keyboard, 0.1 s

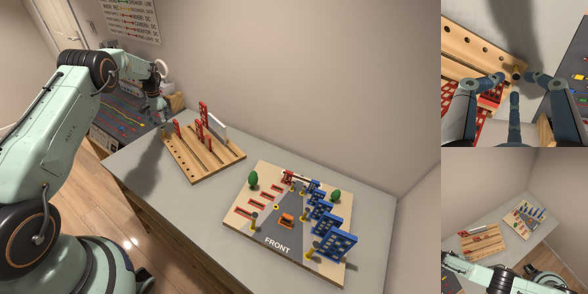R -309 569 815, 1 100 -1, -54 1 84, 38, tips 0 -28 147, 23 13 146, -23 13 146. Base. Camera 683, -2 67 74, 100 3 0

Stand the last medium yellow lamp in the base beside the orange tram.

> f1 x1
